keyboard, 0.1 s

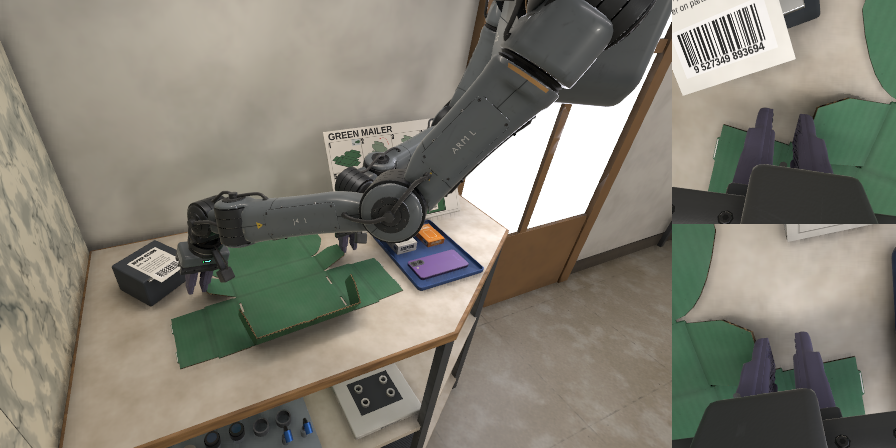R 47 605 808, -2 97 25, 92 -8 38, 19. L -295 599 638, -32 94 9, 82 23 52, 19. Base. Camera 1449, 1 56 83, 100 -3 0

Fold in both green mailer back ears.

R> d1 r1 w1 k2 l1 L> a1 r1 k2 l1
